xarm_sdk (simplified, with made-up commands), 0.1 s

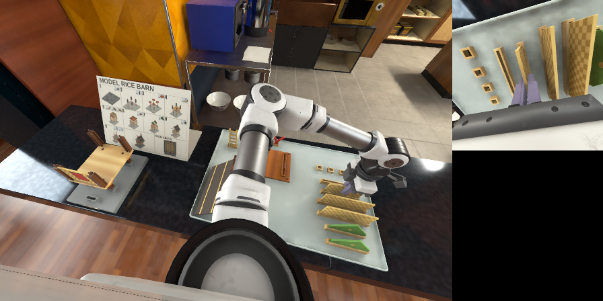R 581 -377 58, 0 0 -100, -99 12 0, 4. Base. Head 8 52. Camera 244 10 651, 61 9 -79, 14 -99 0
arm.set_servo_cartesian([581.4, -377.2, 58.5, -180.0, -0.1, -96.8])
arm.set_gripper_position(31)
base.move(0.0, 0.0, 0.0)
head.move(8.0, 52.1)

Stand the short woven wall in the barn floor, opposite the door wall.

arm.set_servo_cartesian([581.3, -376.7, 72.0, -179.9, -0.1, -96.8])
arm.set_gripper_position(0)
base.move(-0.1, 0.2, 0.0)
